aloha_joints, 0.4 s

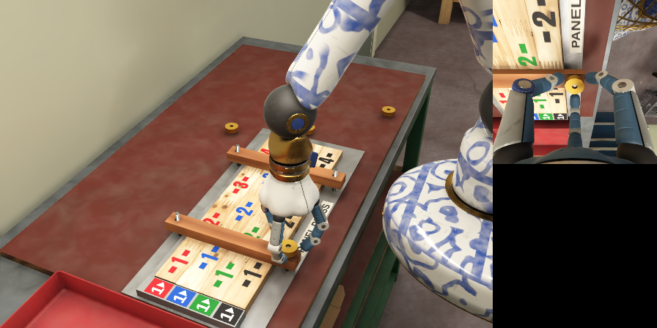R joints -37 22 2 126 -1 33 -110, 344 227 78, 0 0 -100, -87 50 0, 39, tips 0 -28 146, 24 14 147, -24 14 147. Torso joints 562. Base. Camera 89 854 722, 38 -72 -58, -90 -44 -3
[-0.642, 0.378, 0.035, 2.194, -0.019, 0.572, -1.927, 0.28, 0.000, -0.028, 0.146, 0.024, 0.014, 0.147, -0.024, 0.014, 0.147, 0.562, 0.000, 0.000, 0.000]

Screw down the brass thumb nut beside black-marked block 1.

[-0.477, 0.395, 0.224, 2.191, -0.160, 0.574, -2.686, 0.28, 0.000, -0.027, 0.146, 0.023, 0.014, 0.147, -0.024, 0.014, 0.147, 0.562, 0.000, 0.000, 0.000]
